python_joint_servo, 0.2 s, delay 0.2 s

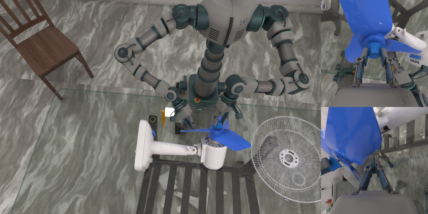R joints 65 60 -88 117 -157 25 -70, 535 -142 123, 66 56 -50, 0 -67 -75, 0. L joints 80 16 -73 102 -123 92 98, 527 -33 219, 42 -14 -90, 27 -92 27, 33. Torso joints 339. Base. Camera 939 -269 1204, -44 -5 -90, -5 100 -2
right.servo_j([1.139, 1.042, -1.530, 2.050, -2.733, 0.444, -1.214])
right.gripper.move(0.000)
left.servo_j([1.399, 0.285, -1.279, 1.779, -2.147, 1.613, 1.719])
left.gripper.move(0.033)
torso.move(0.339)
base.move(0.000, 0.000, 0.000)

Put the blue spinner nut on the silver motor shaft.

left.servo_j([1.392, 0.283, -1.285, 1.764, -2.157, 1.598, 1.710])
left.gripper.move(0.023)
